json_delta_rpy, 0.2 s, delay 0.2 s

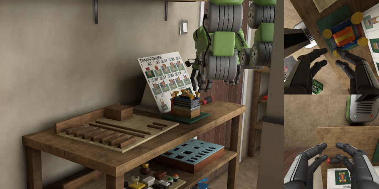R 332 -504 135, 0 0 -100, 0 100 0, 22, tips 18 -19 147, 18 19 147, -18 19 147, -18 -19 146. L 351 -185 146, 0 0 -100, 88 -47 0, 23, tips 19 20 146, 18 -19 147, -18 -19 146, -18 19 147. Base. Camera -513 1476 536, 57 -79 -22, -81 -59 2

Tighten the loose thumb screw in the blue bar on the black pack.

{"left": {"position": {"x": 0.5, "y": 0.7, "z": 0.3}, "rotation": {"roll": 0.0, "pitch": 0.0, "yaw": 25.2}}}
